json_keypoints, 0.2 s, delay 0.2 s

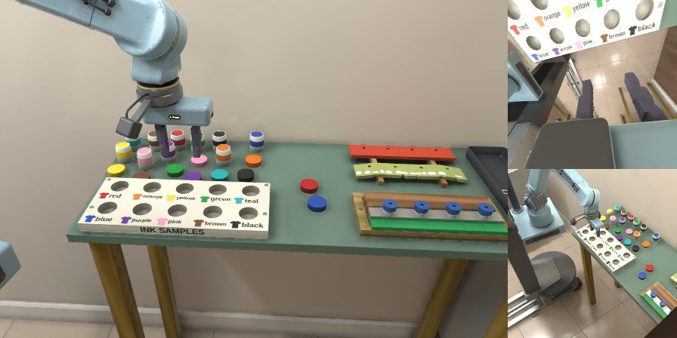R 236 -473 196, 0 0 -100, 16 -99 0, 43. Base. Camera -274 -748 535, 80 20 -56, 24 -97 0
{"arm": {"points": [235.7, -472.8, 315.7, 231.1, -441.8, 195.6, 241.1, -504.0, 195.7]}, "base": [0.0, 0.0, 0.000]}

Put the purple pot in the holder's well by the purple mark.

{"arm": {"points": [245.0, -469.2, 286.5, 239.7, -438.3, 166.4, 251.1, -500.3, 166.5]}}
